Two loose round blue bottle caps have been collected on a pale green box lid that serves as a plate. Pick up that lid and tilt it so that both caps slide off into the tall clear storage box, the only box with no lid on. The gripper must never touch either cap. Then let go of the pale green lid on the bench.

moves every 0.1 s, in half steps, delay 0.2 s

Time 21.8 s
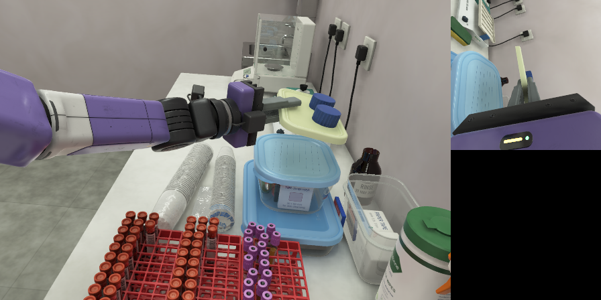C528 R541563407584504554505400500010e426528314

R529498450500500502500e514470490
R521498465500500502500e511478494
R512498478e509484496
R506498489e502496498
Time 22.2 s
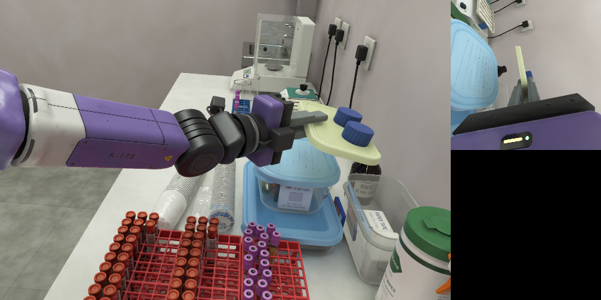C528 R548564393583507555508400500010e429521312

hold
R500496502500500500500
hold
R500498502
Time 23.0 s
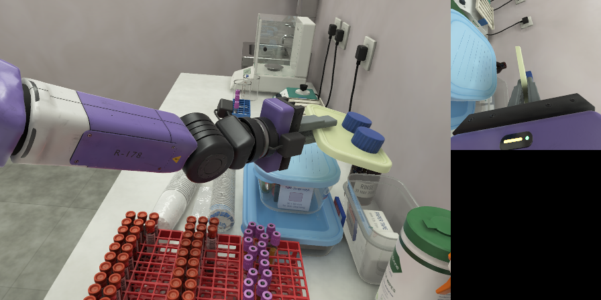C528 R551566391583511555514401499010e429522312

R524528502502502535500e486572530
R523524498501502537500e499562530
R522516502503500537500e523526518
R522514500501502537500e548486503
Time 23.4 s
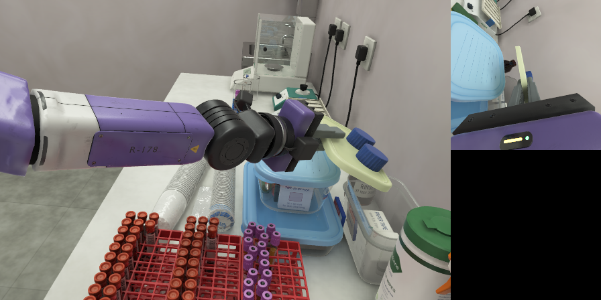C528 R556572392578529555536407498010e429533317

R522510500501502537500e560464495
R522506500501500537500
R524500500502500535500e567456502
R525496498502500535500e561478513
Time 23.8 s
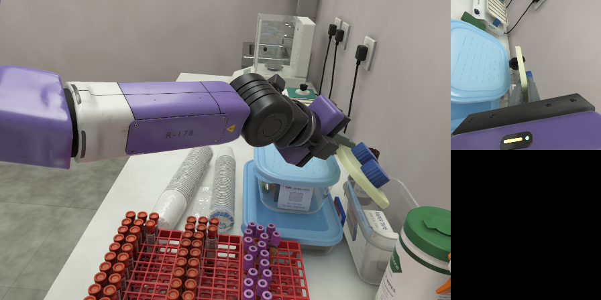C528 R561575392565551556564423496010e441527317

R525492498502500535500e562480517
R524490500502502533500e562480519
R518490499501502527500e549488519
R510492500501500516500e534496516
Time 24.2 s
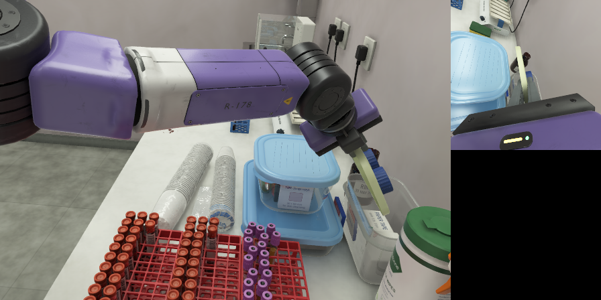C528 R566574391551564557580441495010e455522321

R506494501501500506500e517498509
R500496500500500502500e506500503
hold
hold
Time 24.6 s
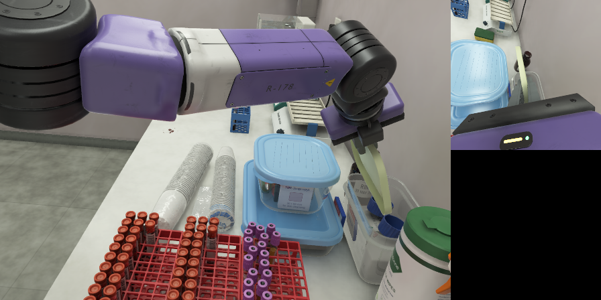C528 R569573391544569557586450494010e459521323

R500496502
hold
R495492505501500496500
R490482512500498490500
R480468523499498482500
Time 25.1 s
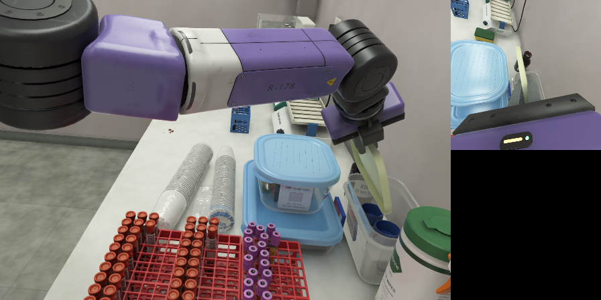C528 R568573392545569557586449494010e458521322

R467456535499496473500
R457452545500492467500
R450454552500488465500
R443458557500486465500
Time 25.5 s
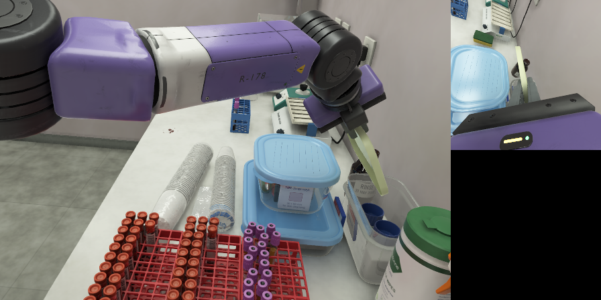C528 R561564400556558559573432498010e450524319

R436464560502482468500e446532496
R432470563503480470500e447530499
R425478564503478470500e449532503
R421484567503478470500e448532505
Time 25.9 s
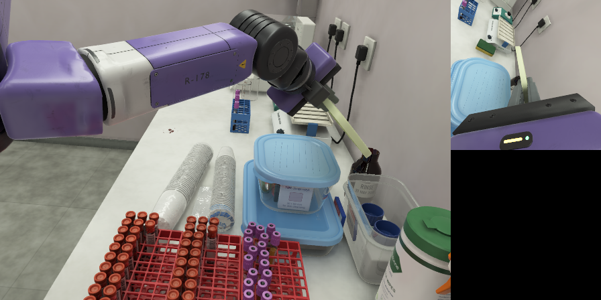C528 R547557413560543567554416506010e437531318

R418488571505478472500
R418494573507478475500
R416500572506478477500
R415504574506480479500e470518509
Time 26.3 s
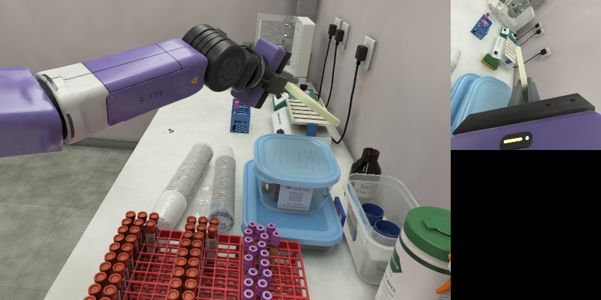C528 R531555426557530576536407509010e426539320

R417508575507484481500e474522511
R420510573507488483500e472530517
R420514573507490485500
R422518573505492485500
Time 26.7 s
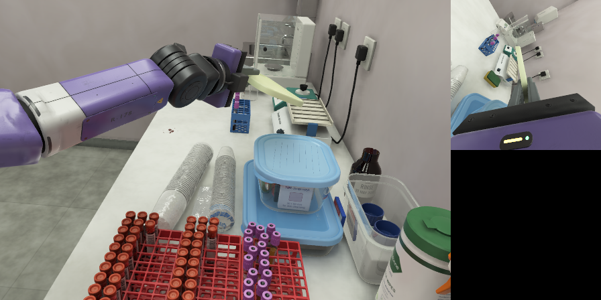C528 R513557442552518584521402508010e419545323

R424520572504496487500
R424522572504498489500
R426524572504500489500
R426526572504502489500
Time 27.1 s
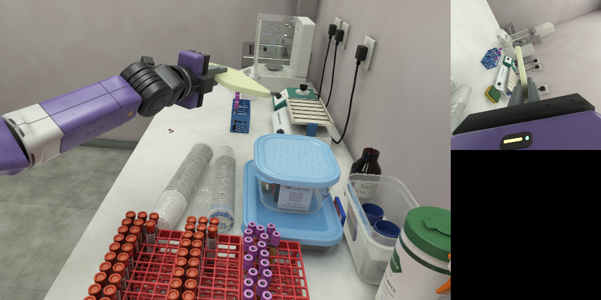C528 R495563459551508586509400504010e407557334

R426530570504504491500
R428532570504506491500
R430534571503508492500
R430534571503510492500
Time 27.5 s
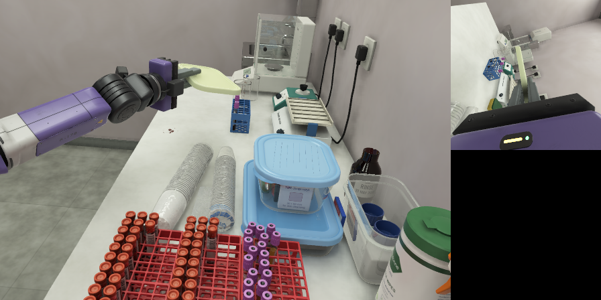C528 R481569473555501584501400501010e391566349

R431536569503512492500
R433540569501512492500
R435542568501512494500
R435546568501514494500
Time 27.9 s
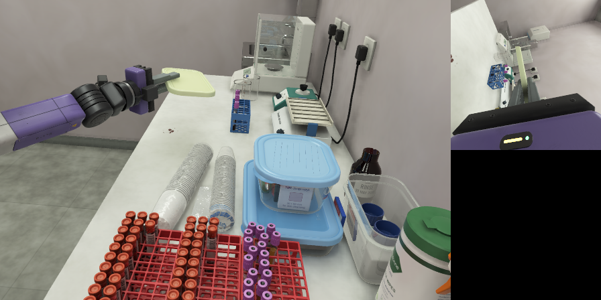C528 R467577488563496578495400499010e375569365

R437548566501516494500
R440552564501516494500
R442558561501516496500
R445564557501516496500
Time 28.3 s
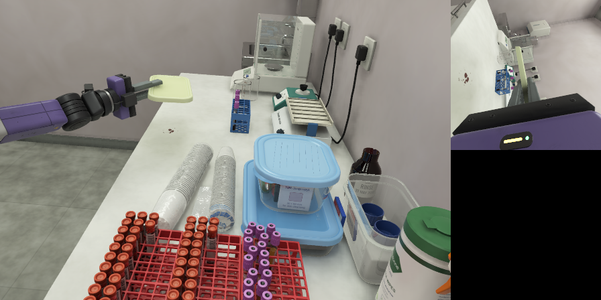C528 R453588502572492569490400499010e367570382

R450570554501516496500
R455578547500514498500
R460586540500512498500
R468590529500508498500
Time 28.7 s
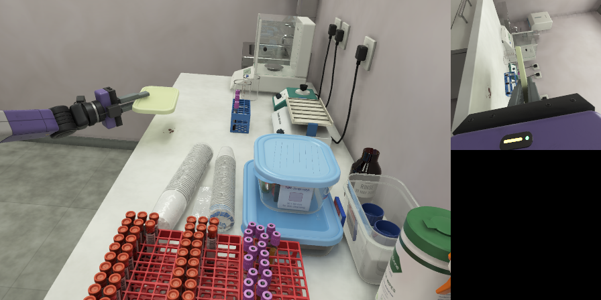C528 R441606515580489559487401500010e368573399

R479590516498504500500
R487576506498502502500
R494552501
R498528500
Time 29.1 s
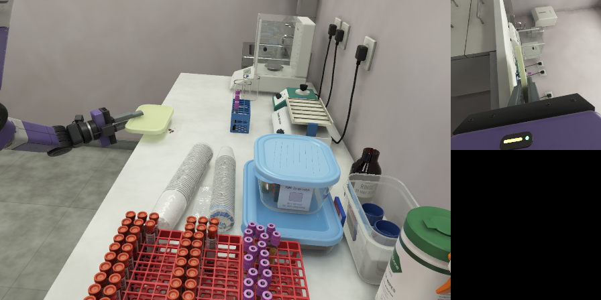C528 R437624518582489555486401501010e377576414

R498510500
hold
hold
R500498500500500500520
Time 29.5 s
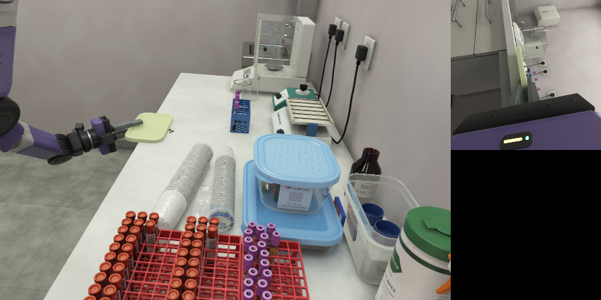C528 R437626518582489556487401501010e378576417

hold
hold
R498498498
hold
hold
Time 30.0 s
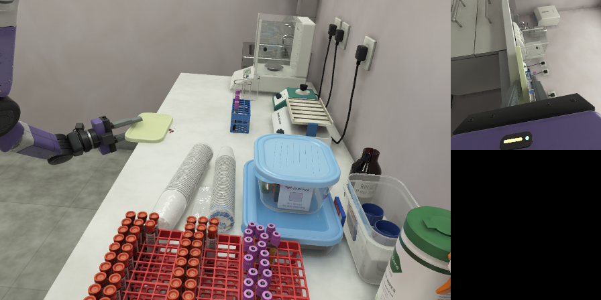C528 R437626518582489556487401501030e378576417

R487498502
R466500506
R448504507
R440504507
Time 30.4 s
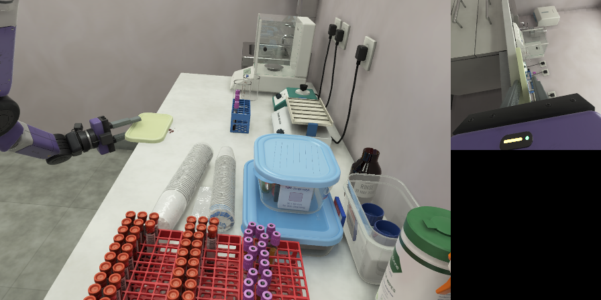C528 R432627519582489556487401501030e377576418

R450496507501500504500
R471480505502500513500
R492472501501500516500
R504472499501500516500
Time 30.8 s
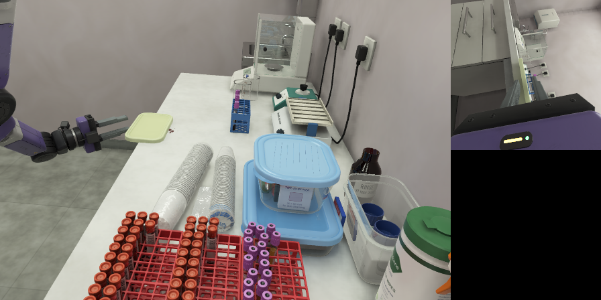C528 R424626520583493556491400500030e372573420

R523480496502500513500
R541490495501500506500
R556496496
R558496496
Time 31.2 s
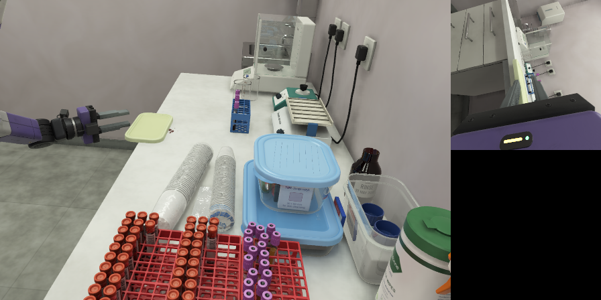C528 R428622520583500556500400500030e368572413

R554496495
R547498496
R529496497
R496492499
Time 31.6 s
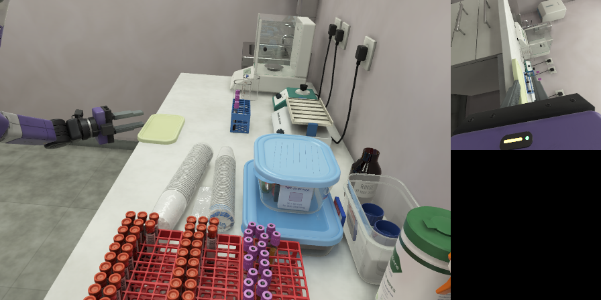C528 R441622519583500556500400500030e372574412

R467480500500500500517
R451466501e472484487
R449456501500500500539
R451450501
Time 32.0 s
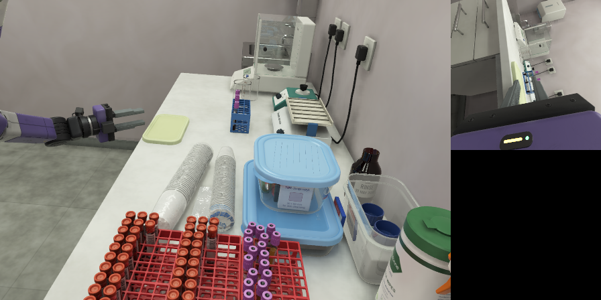C528 R433617520583500556500400500050e368572410

R459454501500500500520
R471464501
R482478501
hold
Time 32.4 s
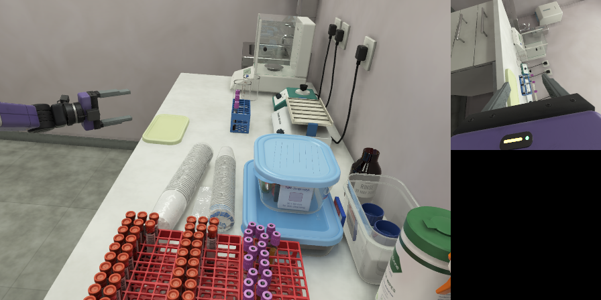C528 R426608520583500556500400500080e361568408

hold
hold
hold
hold
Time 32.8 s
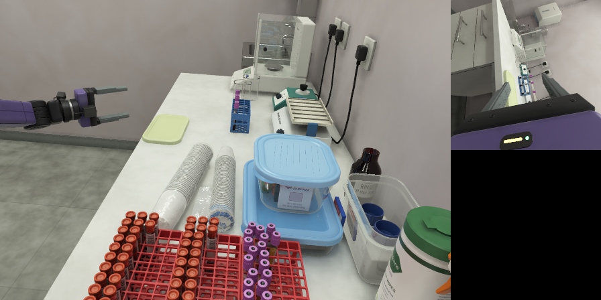C528 R425608520583500556500400500080e360567407

hold
hold
hold
hold
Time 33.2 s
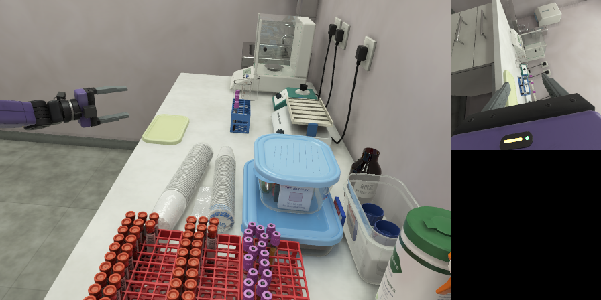C528 R425608520583500556500400500080e360567407

hold
hold
hold
hold
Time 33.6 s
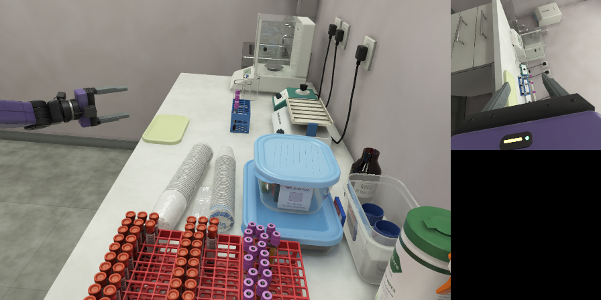C528 R425608520583500556500400500080e360567407

done
